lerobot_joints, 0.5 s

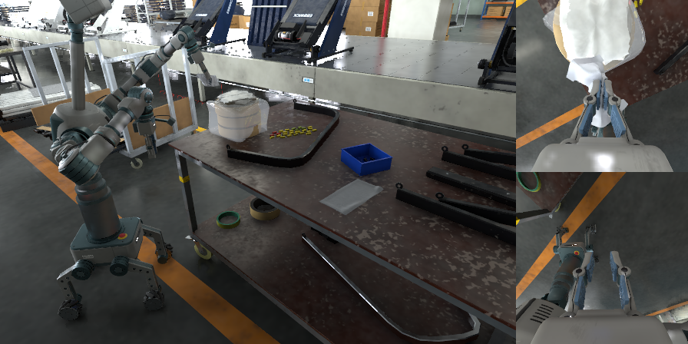R joints 125 64 -75 115 -66 115 -122, 416 -302 979, 0 0 -100, -1 -100 0, 28. L joints 142 32 -90 66 96 -104 45, 630 245 1129, 37 6 -93, 18 -98 1, 3. Torso joints 161. Base. Camera 726 -1502 1522, 7 87 -49, 99 -10 -5
{"right_j1.pos": 125.3, "right_j2.pos": 63.6, "right_j3.pos": -75.3, "right_j4.pos": 114.9, "right_j5.pos": -66.1, "right_j6.pos": 115.2, "right_j7.pos": -121.8, "right_grip.pos": 29, "left_j1.pos": 141.9, "left_j2.pos": 31.6, "left_j3.pos": -90.5, "left_j4.pos": 66.3, "left_j5.pos": 96.0, "left_j6.pos": -103.8, "left_j7.pos": 44.5, "left_grip.pos": 3, "t1.pos": 161.0, "forward.pos": 0.0, "left.pos": 0.0, "turn_left.pos": 0.0}

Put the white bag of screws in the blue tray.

{"right_j1.pos": 125.3, "right_j2.pos": 63.6, "right_j3.pos": -75.3, "right_j4.pos": 114.9, "right_j5.pos": -66.1, "right_j6.pos": 115.2, "right_j7.pos": -121.7, "right_grip.pos": 29, "left_j1.pos": 141.9, "left_j2.pos": 31.6, "left_j3.pos": -90.5, "left_j4.pos": 66.2, "left_j5.pos": 96.0, "left_j6.pos": -103.9, "left_j7.pos": 44.5, "left_grip.pos": 0, "t1.pos": 161.0, "forward.pos": 62.6, "left.pos": -137.9, "turn_left.pos": 4.5}
